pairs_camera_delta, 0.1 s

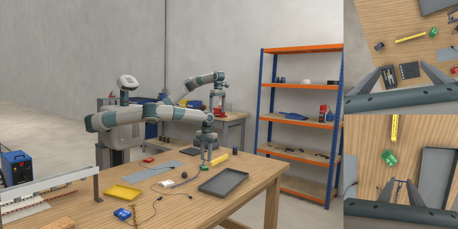R 210 270 1527, 0 99 15, 74 11 -66, 39. L 337 -21 1843, -2 99 15, -73 9 -67, 128. Base. Camera 600, 1 -99 -15

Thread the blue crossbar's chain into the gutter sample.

R: position x=-19 y=-57 z=-32 rotation rx=+0.0 ry=+3.5 rz=+0.3 grip=-6 | L: position x=+0 y=+0 z=+0 rotation rx=+0.0 ry=+0.0 rz=-0.1 | base forward=+0 left=+0 turn_left=+0.0
